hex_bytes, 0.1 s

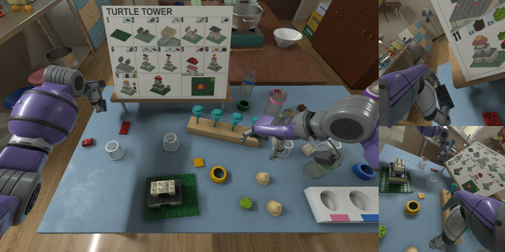R 199 426 252, 0 100 0, -77 0 63, 50, tips 16 2 124, 15 91 126, 6 43 74, -10 40 66. L -349 475 480, 2 100 1, 33 0 -94, 35, tips 15 -13 113, 15 -81 114, 7 -45 63, -10 -43 56. Base. Head 0 52. Camera 1313, 0 79 61, 100 0 0

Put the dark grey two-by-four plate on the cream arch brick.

80080080080080080079C8008008008008008008008008008008008008658A67087E9838948CB0800800800800800800800800800800800800800800800800800
